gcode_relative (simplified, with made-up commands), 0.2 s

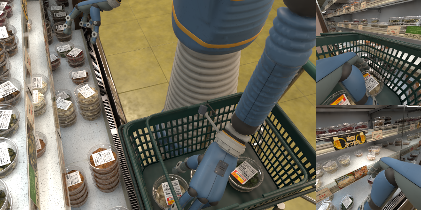R 602 -236 285, 51 43 -74, 68 -73 5, 129, tips 27 -3 198, 41 152 200, 11 152 200, -18 64 106. L 475 694 287, 50 -25 -83, -50 -87 -3, 131, tips 26 4 198, 42 -153 200, 11 -153 200, -18 -65 106. Camera 662 1058 1161, -22 -62 -75, -94 34 0

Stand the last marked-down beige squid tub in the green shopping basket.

T2 G91 G1 X-4.3 Y1.4 Z17.1 A0.0 B0.0 C0.0 S131.2
